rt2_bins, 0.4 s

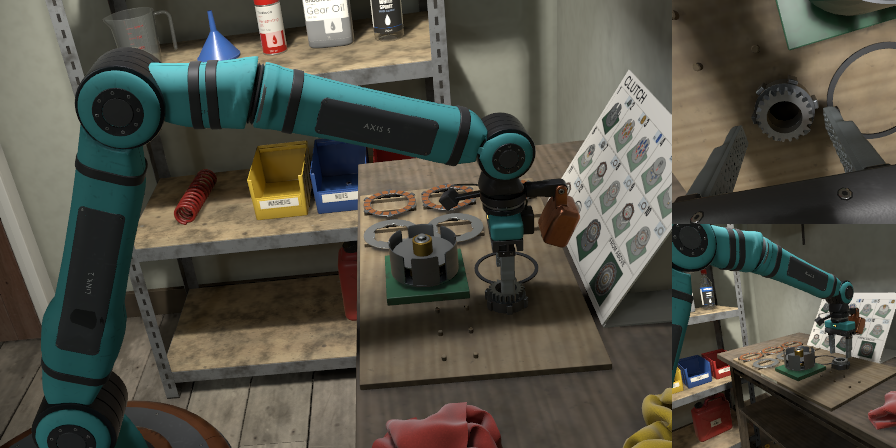R 802 -118 72, 0 0 -100, 28 96 0, 70. Camera 401 -1146 793, 12 87 -48, 97 -20 -13

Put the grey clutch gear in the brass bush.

0 128 128 121 128 128 128 93
